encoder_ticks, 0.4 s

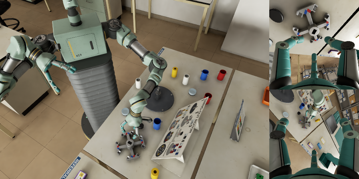R joints 83 43 -30 141 -124 113 -105, 385 -103 523, 48 61 -63, 87 -39 29, 142, tips 0 -82 147, 71 41 147, -71 41 147. L joints 68 33 -76 85 100 -86 -97, 584 130 152, 15 -27 -95, 98 16 11, 66, tips 0 41 146, 35 -20 146, -36 -20 146. Torso joints 475. Base. Camera 1075 33 1159, -61 17 -78, 32 95 -4
2991,2532,1710,3649,641,3339,848,142,0,-82,147,71,41,147,-71,41,147,2826,2418,1183,3014,3188,1068,942,66,0,41,146,35,-20,146,-36,-20,146,475,0,0,2048

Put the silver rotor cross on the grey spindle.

2992,2532,1711,3651,642,3340,850,142,0,-82,147,71,41,147,-71,41,147,2830,2211,1118,2709,3195,947,621,66,0,41,146,36,-20,147,-36,-21,147,475,0,0,2048
